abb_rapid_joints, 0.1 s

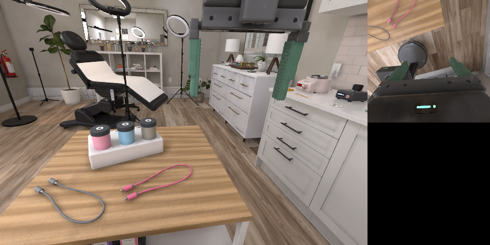R joints 40 20 80 0 81 -40, 359 -335 1165, 0 0 -100, 0 -100 0, 110. Torso joints 496. Base. Camera 115 -272 1215, 92 4 -40, 5 -100 3
MoveAbsJ [39.8,19.5,80.0,-0.1,80.5,-39.8], vmax, fine, tool0;
g_MoveTo 110.0;
Set_torso [496.0];
Set_base [0.0,0.0,0.0];

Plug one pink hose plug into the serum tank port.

MoveAbsJ [38.3,20.2,80.8,-1.0,80.2,-37.1], vmax, fine, tool0;
g_MoveTo 70.0;
